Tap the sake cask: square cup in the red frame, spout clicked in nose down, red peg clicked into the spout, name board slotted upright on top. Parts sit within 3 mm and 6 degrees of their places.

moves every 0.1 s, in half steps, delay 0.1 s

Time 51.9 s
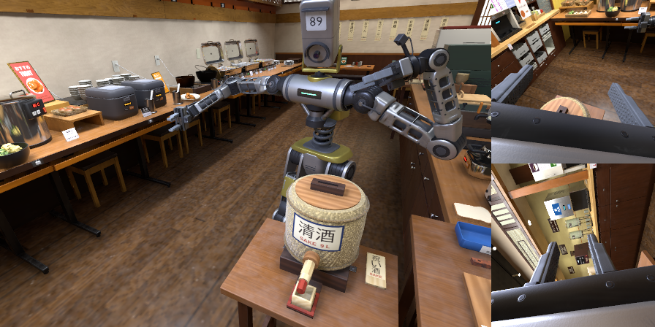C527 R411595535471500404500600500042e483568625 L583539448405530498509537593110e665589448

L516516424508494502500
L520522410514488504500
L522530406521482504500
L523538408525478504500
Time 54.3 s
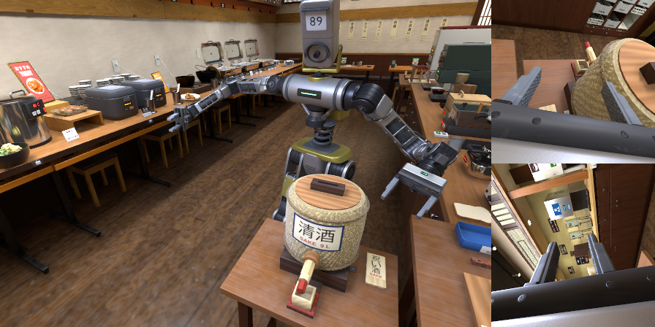C527 R411595535471500404500600500042e483568625 L608623400434553447431486572088e668614495

L513598530502480492500
L513598530502478492500
L512596532499476491500
L510596533498476489500
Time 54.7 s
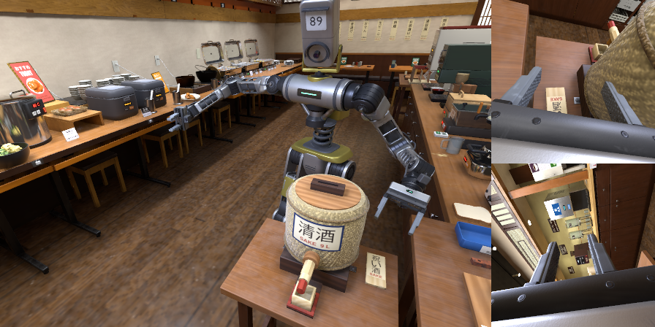C527 R411595535471500404500600500042e483568625 L611645407447557437420490559088e660619511

L508596534497478490500
L505596532498480492500
L503596529496480493500
L499586522496484493500e459510526
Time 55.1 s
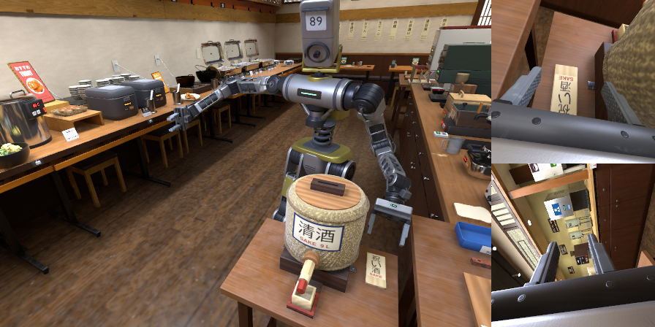C527 R411595535471500404500600500042e483568625 L612667414462558428411497545088e646623524

L496568509497488495500e486506504
L495546499e497506490
L496528493500498500500
L499512494
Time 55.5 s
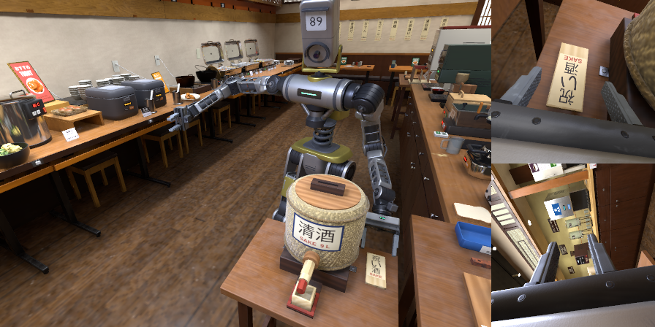C527 R411595535471500404500600500042e483568625 L612678415467557425408500540088e644624523

hold
L500500500
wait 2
L495514487
L491530473500502500500
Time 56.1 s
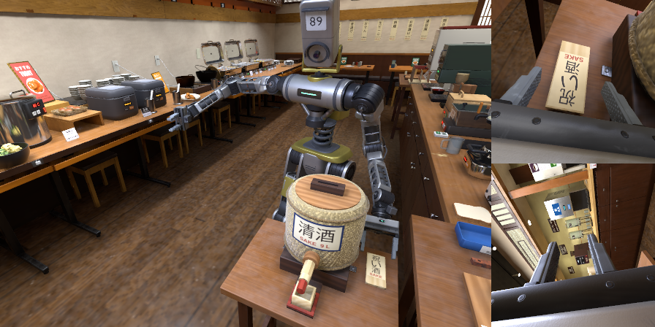C527 R411595535471500404500600500042e483568625 L611680413467557425408500540088e644625521

L489532469
L490526475
L494518485
L496510493
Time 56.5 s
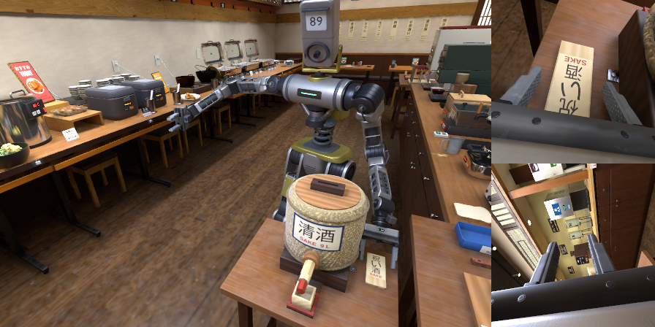C527 R411595535471500404500600500042e483568625 L609686408467557425409500541088e643628514

hold
hold
L500500500500500500460
L500500500500500500460
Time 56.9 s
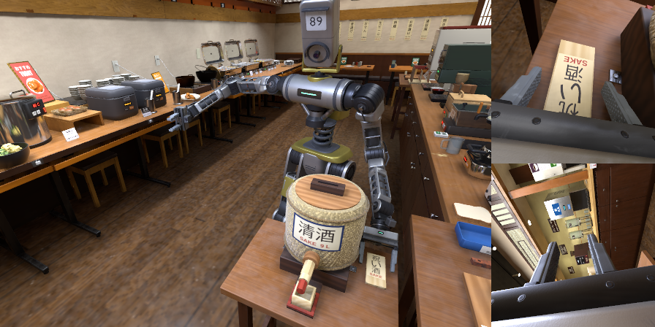C527 R411595535471500404500600500042e483568625 L609686408467557425409500541073e643628514

L500500500500500500460
L500500500500500500490
L500500500500500500490
L500500500500500500490
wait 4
L502484499
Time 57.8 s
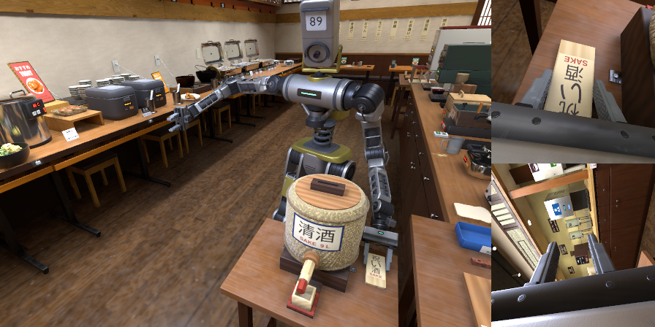C527 R411595535471500404500600500042e483568625 L609686408466557425409500541059e643628514

L503466498502502499500
L506446499507502496500
L511428498511502496500
L515414498517502493500
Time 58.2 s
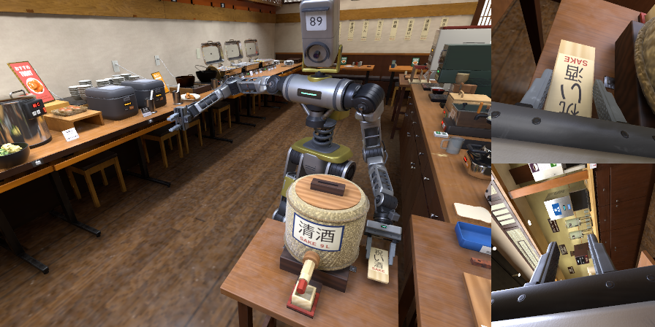C527 R411595535471500404500600500042e483568625 L610674407467562429409500542059e642628516

L518406499522502490500e524498477
L517400497525504488500
L517400497529506486500
L513402499530506485500
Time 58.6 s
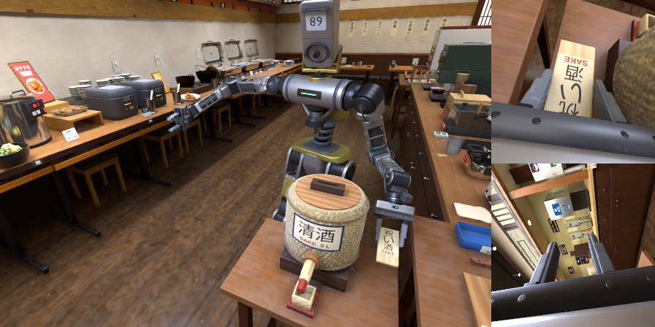C527 R411595535471500404500600500042e483568625 L614653407472577442411500545059e649627506

L512402500530504485500
L507398500530504485500
L503398501530504485500e552444362
L498398501532504484500e563408357
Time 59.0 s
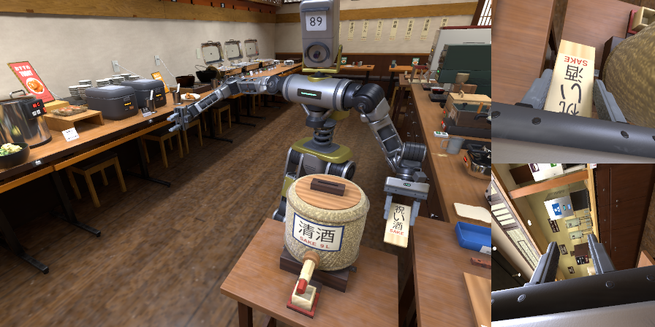C527 R411595535471500404500600500042e483568625 L616628407482592465412501548059e659620480

L493398504534504483500e556380361
L485398506534504483500e541362372
L476402507534504483500e524352386
L466410508534502483500e497352400
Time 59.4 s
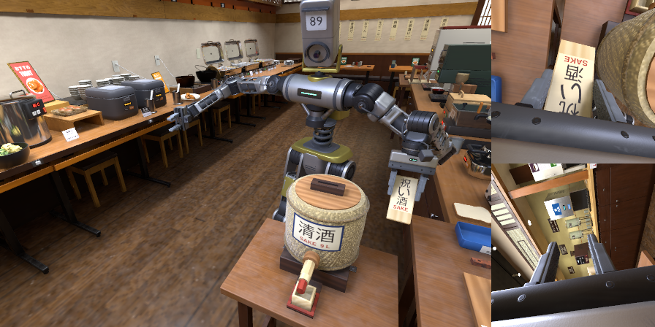C527 R411595535471500404500600500042e483568625 L612606409495599490413500550059e668590451

L458416511531500482500e483346419
L452426514529502483500
L445436516530500485500
L433446516530498485500
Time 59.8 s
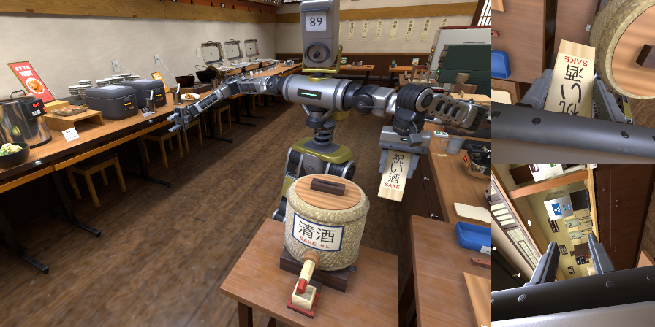C527 R411594535471500404500600500042e483568625 L601590412509599514413501549059e661553437

L420456518530498485500
L409468523532498484500e380400472
L400482523532498484500e370438471
L398496524530496485500
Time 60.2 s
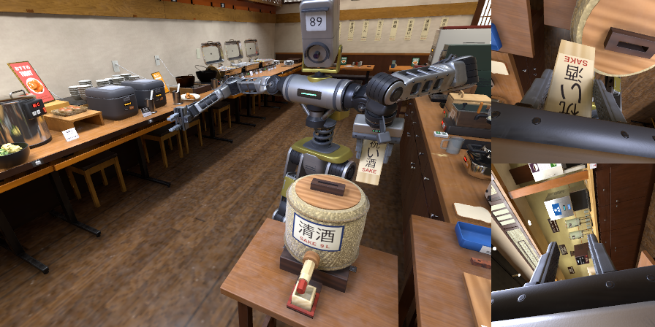C527 R411594535471500404500600500042e483568625 L581584417521590537412501548059e636528432

L398508524530496487500
L413518521523496491500
L433524516513498495500
L462518510508498498500
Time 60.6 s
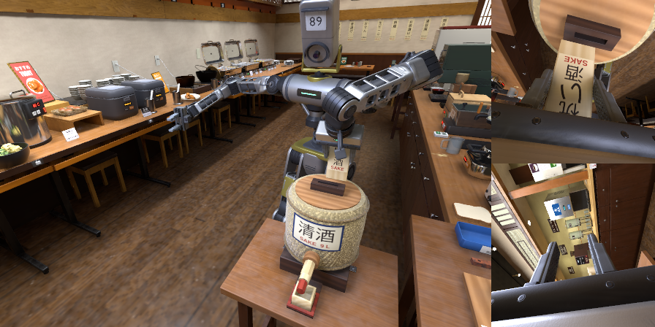C527 R411595535471500404500600500042e483568625 L564587421526583550411501546059e612528429

L486510504
L497506499
hold
L500500500
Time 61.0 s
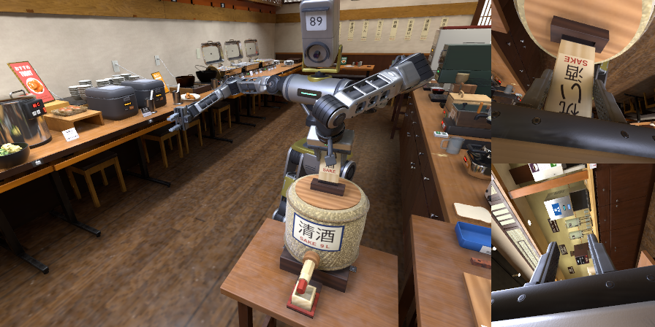C527 R411595535471500404500600500042e483568625 L562588421526582551411500545059e609529428

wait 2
L502504499
L502508499498502501500
L502510499
L500510500
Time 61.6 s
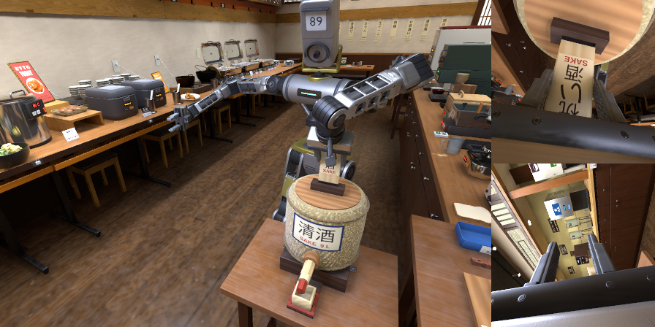C527 R411595535471500404500600500042e483568625 L562590421526582550411500546059e610529428

L500512500
L500512500
L500510500
L500510500
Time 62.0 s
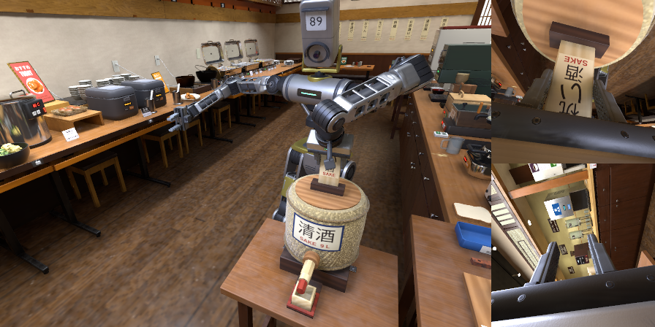C527 R411595535471500404500600500042e483568625 L562592421526582550411500546059e610530428

L500512500
L500512500
L500510500
L500510500
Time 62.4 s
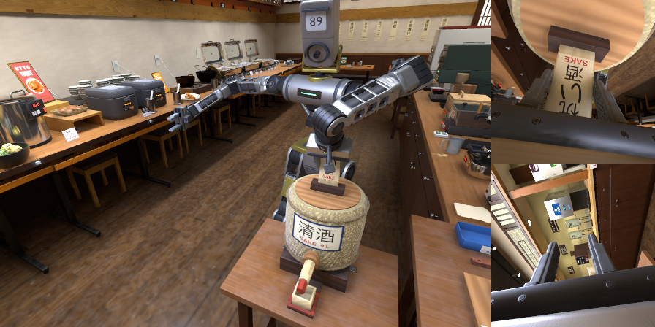C527 R411595535471500404500600500042e483568625 L562595421526582550411500546059e609531427

L500510500
L500510500
L500508500
hold
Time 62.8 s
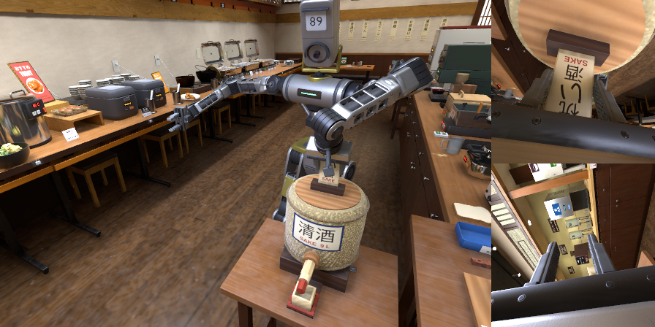C527 R411595535471500404500600500042e483568625 L562596421526582550411500546059e609532427

hold
L500500500
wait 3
L500500500500500500521
hold
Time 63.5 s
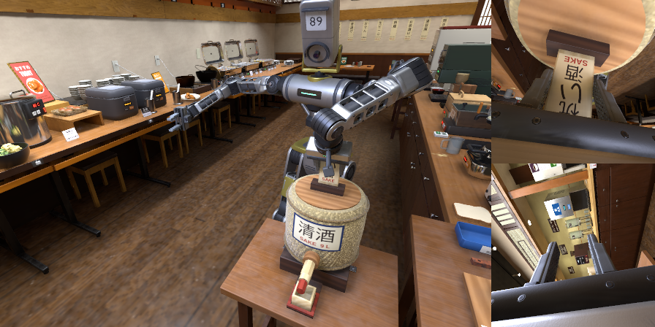C527 R411595535471500404500600500042e483568625 L562596421526582550411500546067e609532427

hold
hold
hold
hold
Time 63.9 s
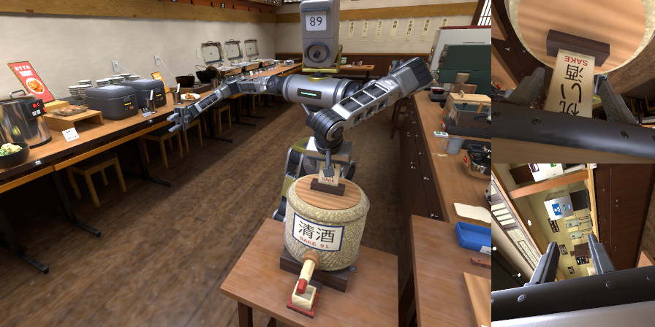C527 R411595535471500404500600500042e483568625 L562596421526582550411500546080e609532427

hold
hold
hold
hold
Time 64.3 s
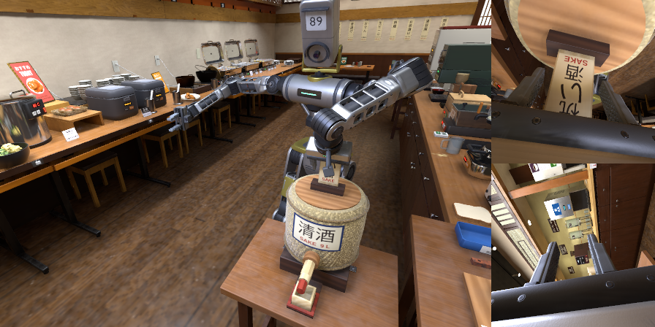C527 R411595535471500404500600500042e483568625 L562596421526582550411500546080e609532427

hold
hold
hold
hold
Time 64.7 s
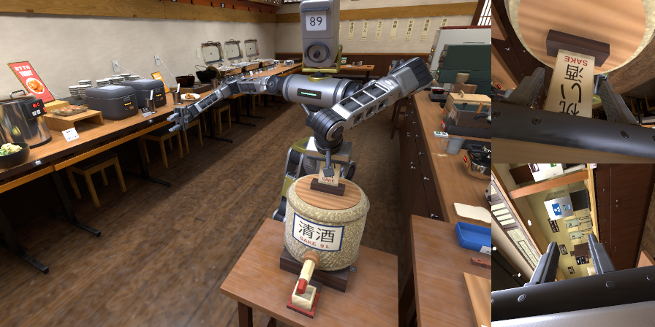C527 R411595535471500404500600500042e483568625 L562596421526582550411500546080e609532427

hold
hold
L499498498
L497486488
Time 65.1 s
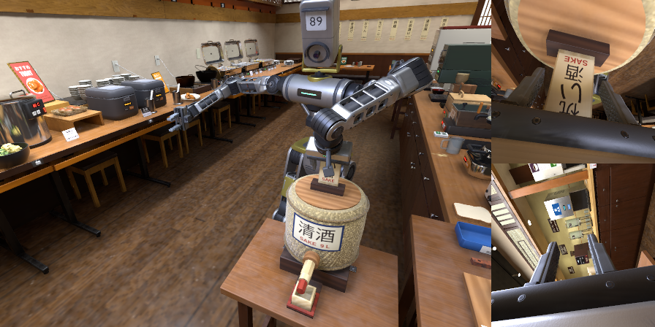C527 R411595535471500404500600500042e483568625 L562596421526582550411500546080e609531427

L496470477
L503458466
L516454456498500501500
L537460448491500505500
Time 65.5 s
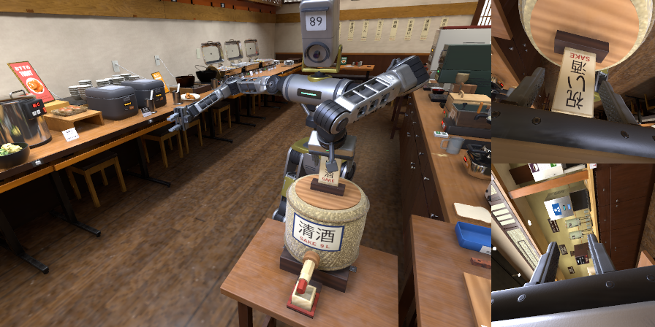C527 R411595535471500404500600500042e483568625 L563588414526583550411500546080e607530428

L554470446482500508500
L561482451476500511500
L558492457475500512500
L544496468478500510500
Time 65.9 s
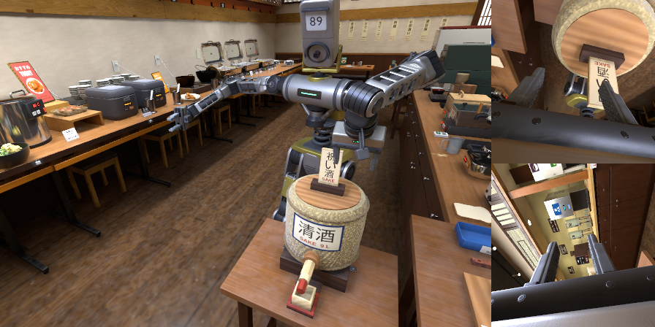C527 R411595535471500404500600500042e483568625 L576583403518592536411500545080e621527429

L526498481483500507500
L511500491490500503500e524504502
hold
hold
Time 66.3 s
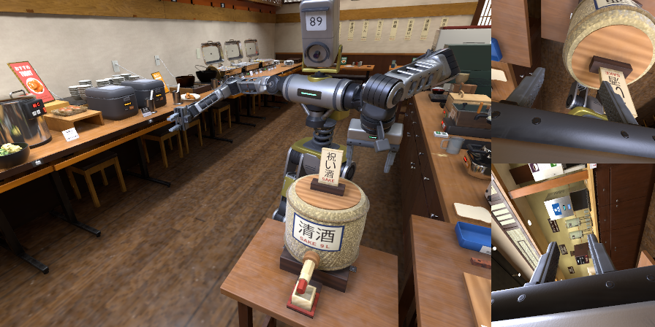C527 R411595535471500404500600500042e483568625 L579583400515595528411500545080e627527430

hold
L500500500
hold
hold
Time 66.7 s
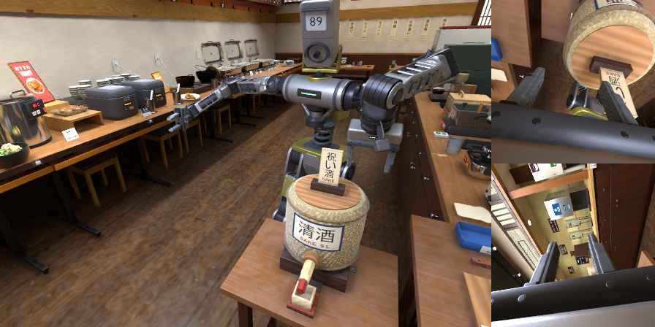C527 R411595535471500404500600500042e483568625 L579583400515595528411501545080e627527430

hold
hold
hold
hold
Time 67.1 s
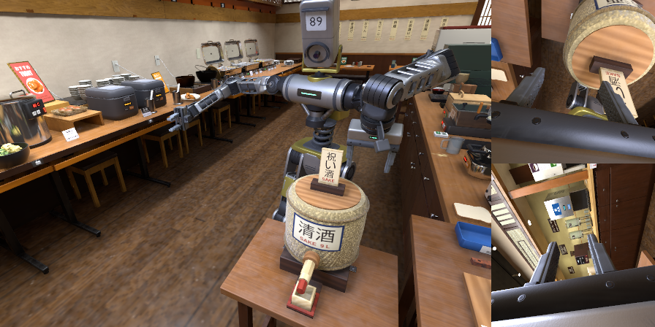C527 R411595535471500404500600500042e483568625 L579583400515595528411501545080e627527430

done
